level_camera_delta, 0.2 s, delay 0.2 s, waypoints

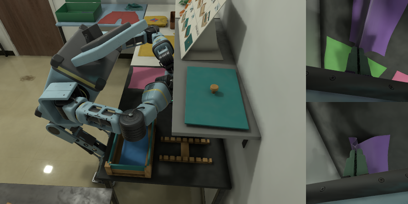R 134 822 780, 46 89 -4, -88 46 7, 2. L 154 821 997, 46 89 -3, -88 46 8, 2. Base. Camera 910, -2 70 72, 100 3 0

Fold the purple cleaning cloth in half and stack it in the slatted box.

R432440505500500496499 L432440506500500496499 B500500500
